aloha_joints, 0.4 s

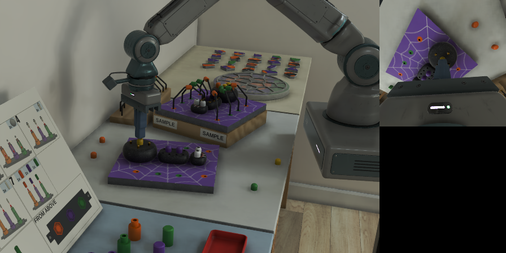R joints 1 49 25 84 -24 53 -10, 631 159 888, 0 0 -100, 67 -74 0, 0. Torso joints 520. Base. Camera 465 1450 1419, 3 -93 -36, -100 -5 5
[0.010, 0.849, 0.444, 1.465, -0.414, 0.919, -0.178, 0.00, 0.520, 0.000, 0.000, 0.000]

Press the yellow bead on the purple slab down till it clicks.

[-0.002, 0.894, 0.428, 1.455, -0.426, 0.887, -0.172, 0.00, 0.520, 0.000, 0.000, 0.000]
